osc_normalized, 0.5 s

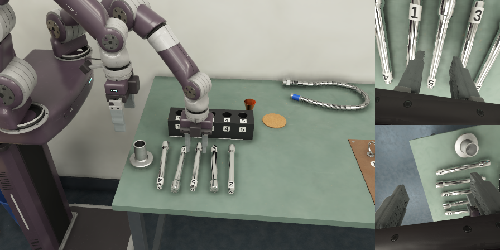R 329 -157 267, 0 0 -100, 0 100 0, 94. L 512 -65 85, -1 0 -100, 100 -3 -1, 40. Base. Camera 577 -874 812, -9 78 -62, 99 10 -2

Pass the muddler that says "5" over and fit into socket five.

[0.000, 0.000, 0.000, 0.000, 0.000, 0.000, -1.00, 0.010, 0.021, -0.177, 0.000, 0.000, 0.000, 0.15, 0.000, 0.000, 0.000]
